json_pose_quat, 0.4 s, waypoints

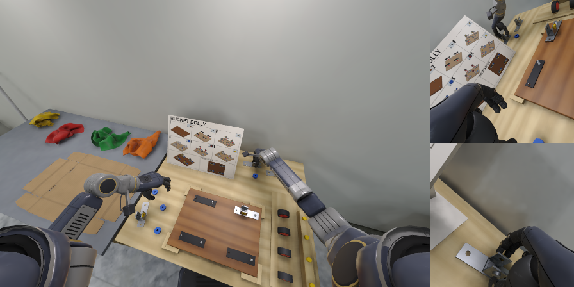R 596 -243 38, 0 1 -100, 98 -18 0, 37, tips 15 20 124, 24 73 125, 6 72 126, -10 40 66, -21 39 60. L 360 239 152, 0 0 -100, -64 76 0, 51, tips 15 -14 124, 24 -80 126, 7 -80 125, -10 -40 66, -21 -39 59. Base. Head 0 49. Camera 111 1 758, 66 0 -75, 0 -100 0
{"right": {"position": [0.596, -0.243, 0.038], "rotation": [0.002, -0.767, -0.641, -0.002], "gripper": 0.037, "thumb": [0.015, 0.020, 0.124], "index": [0.024, 0.073, 0.125], "middle": [0.006, 0.072, 0.126], "ring": [-0.010, 0.040, 0.066], "little": [-0.021, 0.039, 0.060]}, "left": {"position": [0.360, 0.239, 0.152], "rotation": [0.001, -0.343, 0.939, 0.001], "gripper": 0.051, "thumb": [0.015, -0.014, 0.124], "index": [0.024, -0.080, 0.126], "middle": [0.007, -0.080, 0.125], "ring": [-0.010, -0.040, 0.066], "little": [-0.021, -0.039, 0.059]}, "base": [0.000, 0.000, 0.000], "head": [0.002, 0.850]}

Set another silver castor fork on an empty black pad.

{"right": {"rotation": [0.002, -0.767, -0.642, -0.002], "gripper": 0.019, "thumb": [0.016, 0.033, 0.123], "index": [0.023, 0.066, 0.125], "middle": [0.006, 0.064, 0.124], "ring": [-0.010, 0.040, 0.063], "little": [-0.021, 0.039, 0.058]}, "left": {"index": [0.024, -0.079, 0.126], "ring": [-0.010, -0.040, 0.065], "little": [-0.021, -0.040, 0.059]}, "head": [0.000, 0.849]}
